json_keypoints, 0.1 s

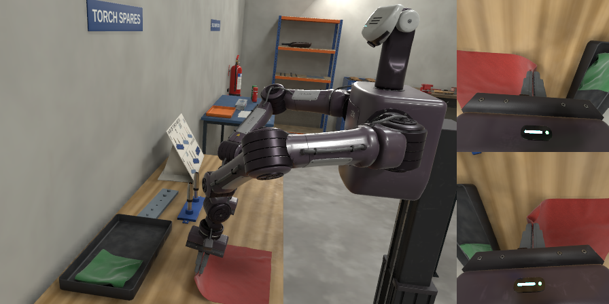R 521 -129 97, 20 1 -98, -98 0 -20, 3. L 519 124 96, 19 -1 -98, 98 0 19, 3. Base. Camera 354 1048 775, 11 -94 -32, -99 -14 7
{"right": {"points": [497.1, -130.3, 215.1, 531.7, -129.4, 99.7, 509.4, -129.4, 95.2]}, "left": {"points": [496.3, 124.7, 213.3, 530.6, 123.7, 97.7, 508.3, 123.8, 93.3]}, "base": [0.0, 0.0, 0.000]}

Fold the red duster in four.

{"right": {"points": [449.3, -134.3, 212.6, 489.7, -134.5, 99.1, 470.4, -134.3, 94.0]}, "left": {"points": [450.3, 121.4, 210.6, 493.4, 121.8, 97.9, 469.3, 122.0, 91.4]}, "base": [0.0, -0.1, 0.000]}
